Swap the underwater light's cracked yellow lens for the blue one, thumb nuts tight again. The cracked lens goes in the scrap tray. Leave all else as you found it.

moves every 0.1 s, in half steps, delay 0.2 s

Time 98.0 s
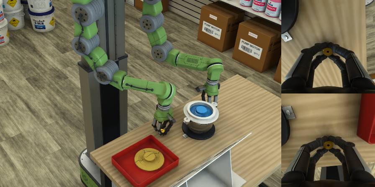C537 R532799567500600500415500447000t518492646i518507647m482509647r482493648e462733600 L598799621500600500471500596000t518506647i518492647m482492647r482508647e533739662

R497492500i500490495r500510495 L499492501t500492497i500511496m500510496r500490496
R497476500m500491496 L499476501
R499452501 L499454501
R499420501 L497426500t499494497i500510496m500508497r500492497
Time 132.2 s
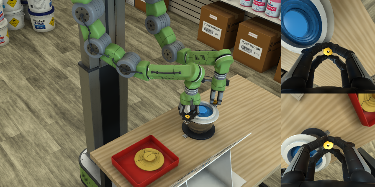C537 R560770561500600499404500528000t519493646i518504646m482506646r482496646e488717590 L598770592500600500548501587000t519505646i518494647m482494646r482505646e545728645

R497498500500610500500 L497498500501616499500
R497498500500610500500 L499498501500616500500
R497498500500610500500 L499498501500616500500
R497498500500610500500 L497498500499616499500
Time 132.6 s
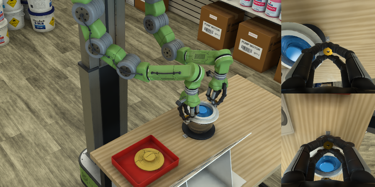C537 R560770561500600500458500591000t519493646i518504646m482506646r482496646e489719590 L598770592500600500598500518000t519505646i518494647m482494646r482505646e545726645

R497498500500610500500 L497498500499616499500
R497498500500610500500 L499498501500616500500
R497496500500610500500 L499498501501616499500
R497496500500610500500 L497498500499616499500
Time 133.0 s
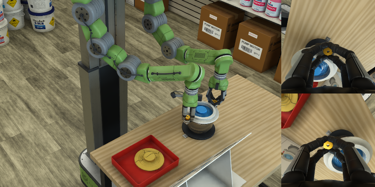C537 R560770561500600500529500596000t519493646i518504646m482506646r482496646e489721590 L598770592499600500583500444000t519505646i518494647m482494646r482505646e545723646

R497498500500610500500 L497498500499616499500
R497498500500612500500 L499498501500616500500
R497498500500612500500 L499498501500616500500
R496498502500610500500 L499498501500616500500
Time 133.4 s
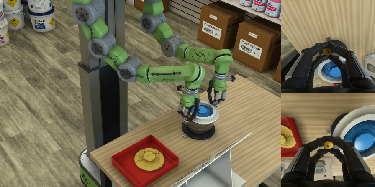C537 R560770561500600500591500541000t519493646i518504646m482506646r482496646e490722589 L598770592500600500508500400000t519505646i518494647m482494646r482505646e544720646

R496496502500610500500 L497498500499616499500
R497498500500610500500 L497498500499616499500
R497498500499606499500 L499498501500612500500
R496496502499588499500 L497498500500592500500t499491496i500516492m500512494r500485493
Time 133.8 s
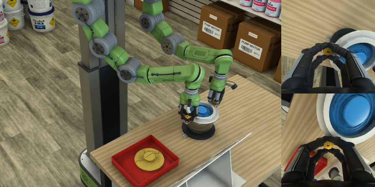C537 R560770561500600501591500459000t519493646i518504646m482507646r482496646e490723589 L598770592500600500428500430000t519504646i518494647m482494646r482505646e544717647

R496496502500564500500i500487493e500504500 L497498500500568500500t499493496i500515493m500509495r500488494e500482500
R497496500500534500500t499507497i500489495m500488495r500510495 L497498500500538500500m500508496
Rt499505498i500492496m500490496r500508497 Lt499494497i500515493m500509496r500486494
R497496500500502500500t499507497i500491495m500489495r500509496 Lt499492496i500517491m500510495r500484492
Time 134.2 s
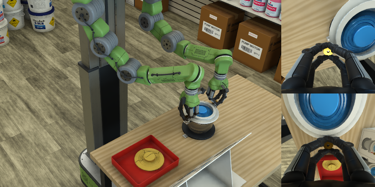C537 R560770561500600500553500416000t519496645i518502645m482505646r482498645e490724589 L598770592500600500401500485000t519502645i518494647m482497644r482506646e544714647

Rt499508496i500489494m500487493r500511494 Lt499492496i500519491m500512494r500482491
R497498500500498500500t500509496i500488494r500511494 Lt499492496
R497494500500492500500t500504497i500494496m500492495r500505496
R496492502500482500500t500496500i500505500m500503499r500495500
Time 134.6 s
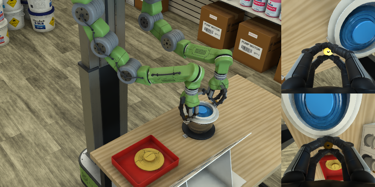C537 R560770561500600500552500414000t519495646i518502645m482505646r482499645e490724589 L598770592499600500401500487000t519502645i518494647m482496645r482507647e544714647

R497490500500462500500t499489501i500513501m500510501r500487501
R497486500501442499500t499488502i500513502m500512502r500486502
R496490502501418499500t499490501i500512501m500511502r500487502
R496500502500400500500t500497500i500506501m500505501r500494501 L497498500i500519490
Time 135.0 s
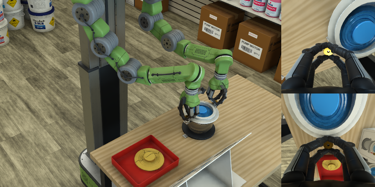C537 R560769561500600500569500428005t519489646i518509646m482510645r482491645e490724589 L598770592499600500401499487000t519502645i518494647m482496645r482507647e544714647

R499500501500392500500i500501500m500501500r500499500
R499500501500390500500t500502500m500499500
R496502502500388500500
R497500500500390500500r500501500
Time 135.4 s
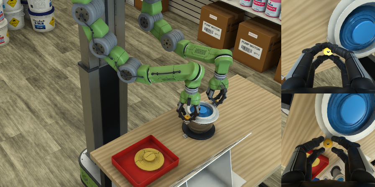C537 R560769561500600501600500495017t518483646i518516646m482517647r482483647e490723589 L598770592499600500401500487000t519502645i518494648m482496645r482507647e544714647

R497498500500390500500
R496500502500390500500
R496498502500390500500
R497500500500390500500
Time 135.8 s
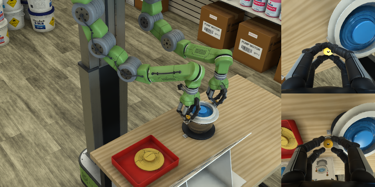C537 R560769561500600500570500572015t518484647i518516646m482516647r482484647e490721589 L598770592499600500401499487000t519502645i518494647m482496645r482507647e544714647

R499502501500390500500
R499502501500392500500
R497504503500410500500
R496506502500434500500m500504501
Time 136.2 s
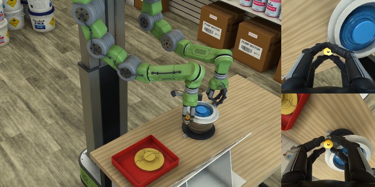C537 R560769561499600500493500600015t518485647i518516646m482512645r482484647e489720590 L598770592499600500401500487000t519502645i518494647m482496645r482507647e544714647

R497502500499466499500m500503501
R497500500500490500500
Rm500500501
Rm500499500
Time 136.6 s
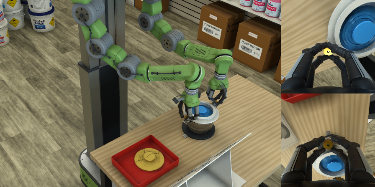C537 R560770561500600500454500589015t518485647i518516646m482516647r482484647e489719590 L598770592499600500401499487000t519502645i518494647m482496645r482507647e544714647

Rt500503500i500498500m500496500r500503500
Rt500505500i500495500m500494499r500505500
Rt500505500m500494500
R497498500500504497500t500505500i500495500m500494500r500505500
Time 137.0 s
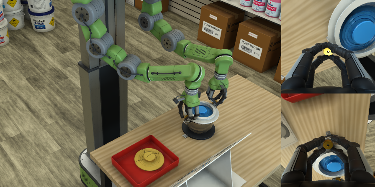C537 R560770561499600500454500589011t518487647i518514647m482513647r482486647e489719590 L598770592499600500401500487000t519502645i518494647m482496645r482507647e544714647

R497498500500506497500t500505500i500495500m500495500r500505500
R497498500500512500500t500505500i500495500m500494500r500505500
R497498500500524500500t500505500i500495500r500505500
R497500500500542500500t500502499i500497499m500495498r500503499
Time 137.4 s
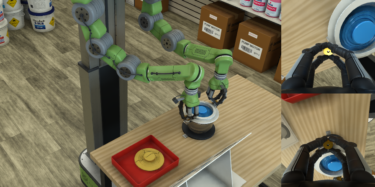C537 R560770561500600500459500591001t518492647i518509647m482508648r482491647e489720590 L598770592499600500401500487000t519502645i518494647m482496645r482507647e544714647

R497500500500562500500t500506496i500491495m500489494r500509495
R497498500500580500500t500513494i500484492m500481491r500516492
R497498500500592500500t500514494i500483492m500480490r500517492
R497498500500598500500
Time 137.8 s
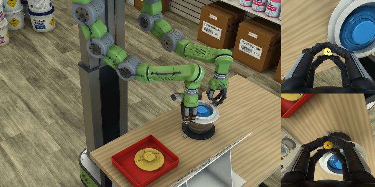C537 R560770561500600500512500599000t519494647i518505645m482506647r482495646e489721590 L598770592499600500401499487000t519502645i518494647m482496645r482507647e544714647

R497498500500598500500
R497498500500598500500
R497498500500600500500
R497498500500600500500
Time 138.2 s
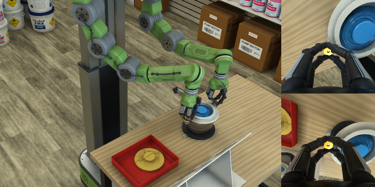C537 R560770561500600500570500572000t519494647i518504646m482507647r482496646e489722590 L598770592499600500401500487000t519502645i518494647m482496645r482507647e544714647

R497498500500596500500i500487493
R497498500500584500500r500512494
R497496500500564500500i500489494m500480490r500511494
R497496500499536499500
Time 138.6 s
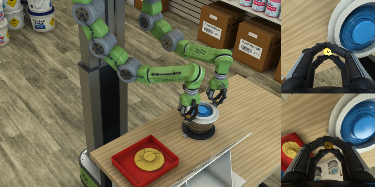C537 R560770561499600500600501509000t519493648i518501644m482508648r482500644e490723589 L598770592499600500401499487000t519501645i518494647m482496645r482507647e544714647

hold
hold
hold
R496496502t500510495i500494497m500483492r500506497 L497496500t499496498i500514493m500508496r500486493
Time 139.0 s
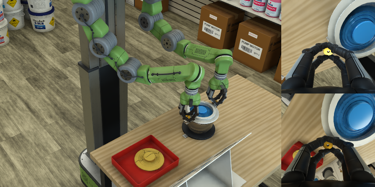C537 R560770561500600500600500494000t519492648i518501644m482509648r482500644e490723590 L598770592499600500401499487000t519502645i518494647m482496645r482507647e544714647

R496492502t500492499i500513502m500503498r500487502 L497492500t499514502i500494499m500489501r500506499
R496484502t500472500i500535503m500525499r500465503e501500499 L497484500t499533503i500471500m500469502r500528500e501484499
R496474502t499471500i500542503m500533499r500458503e504502498 L496474502t499539502i500462500m500462502r500535500e501474499
R494462500t499474499i500538501m500528499r500459501e506500497 L494462503t500530499m500469500r500533499e500464500
R490450496499500499500t500487499i500520499r500481499e508498494 L502450507498500496500t500516499m500484499r500517499e500456503
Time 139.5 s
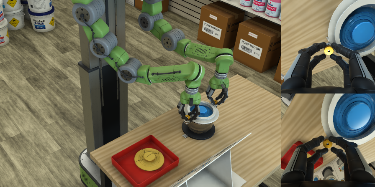C537 R560767561500600500600500494039t519470648i518526647m482528648r482474647e490724589 L598767592500600500401500487040t518529647i518473648m482472647r482527647e544711647

R465440475493500490500i500506499r500494499e506500494 L528440526493500487500t500504499r500506499e492452520
R437436454487500479500e483510495 L554436548487500479500m500499500e485458539
R415442441482500472500m500501500 L558448552485500475500t500499500r500499500e484480540
R412456442481500471500r500501500 L533474532491498483500e491498521
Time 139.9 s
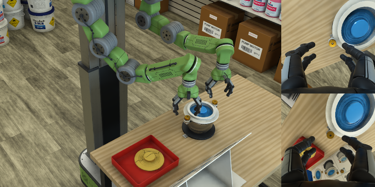C537 R554755556508600494599492494071t519457647i518544646m482542647r482456646e485726589 L605755597508599494401508487070t518543646i518457647m482457646r482544646e541701652

R442476462488500483500
R480492484 L499498499501500499500
hold
R503502500499502501500
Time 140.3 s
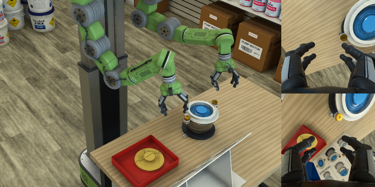C537 R542748547522596486597477496070t519457647i518544646m482543647r482457646e475733589 L609751601516598490402514485070t518543646i518457647m482457646r482543646e540701655

L500500503
hold
hold
hold
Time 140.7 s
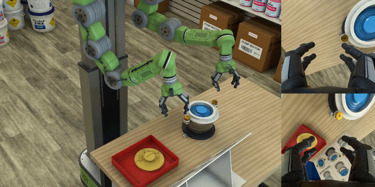C537 R543749547521597485597478495070t519457647i518544646m482543647r482457646e475733589 L610752601516598491402514486070t518543646i518457647m482457646r482543646e540701655

hold
L497500500
L497498500
hold
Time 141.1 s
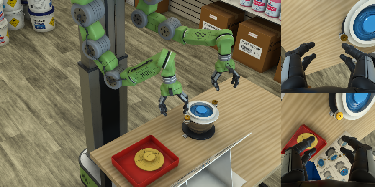C537 R542749547522597485597477495070t519457647i518544646m482543647r482457646e475733589 L609752601516598491402514486070t518543646i518457647m482457646r482543646e540701655

hold
hold
L496500499
hold
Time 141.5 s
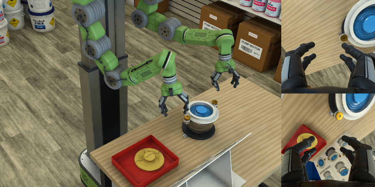C537 R542749547522597485597477495070t519457647i518544646m482543647r482457646e475733589 L609752601516598491402514486070t518543646i518457647m482457646r482543646e540701655

hold
hold
hold
hold
